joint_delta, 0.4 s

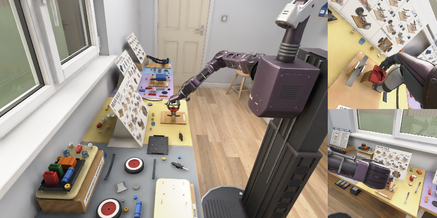R joints 60 76 -97 104 23 -40 74, 446 -387 78, 1 -12 -99, 99 -16 3, 42, tips 13 10 105, 21 63 105, 5 66 106, -9 36 46, -18 35 42. Torso joints 699. Base. Camera 501 751 734, 1 -86 -50, -100 -3 3

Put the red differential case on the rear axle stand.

R497499501495499504500485t500516498i499494499m501490498r500500500l500500500 B500500500
